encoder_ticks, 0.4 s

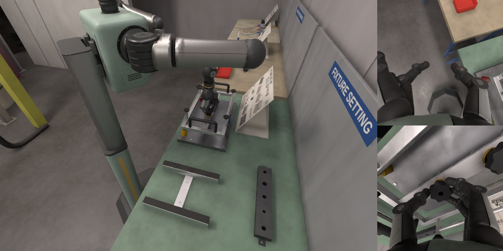R joints 89 37 -110 118 -73 -12 160, 421 -164 140, 3 -2 -100, 98 17 2, 43, tips 0 -30 145, 23 19 145, 0 31 147, -23 21 145. L joints 104 67 -117 129 -63 -39 -109, 528 337 243, 57 14 -81, 26 -96 2, 44, tips 0 31 145, 23 -102 129, 0 -30 147, -23 -100 132. Torso joints 894. Base. Camera -150 -821 772, 41 63 -66, 83 -56 -2
3060,2466,791,3393,1221,1907,3871,43,0,-30,145,23,19,145,0,31,147,-23,21,145,3228,2805,713,3511,1331,1602,808,44,0,31,145,23,-102,129,0,-30,147,-23,-100,132,894,0,0,2048

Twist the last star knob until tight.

3059,2460,795,3388,1213,1909,3902,50,0,-34,144,23,26,145,0,36,147,-23,27,145,3228,2806,713,3512,1331,1602,808,44,0,31,145,23,-102,129,0,-30,147,-23,-104,128,894,0,0,2048
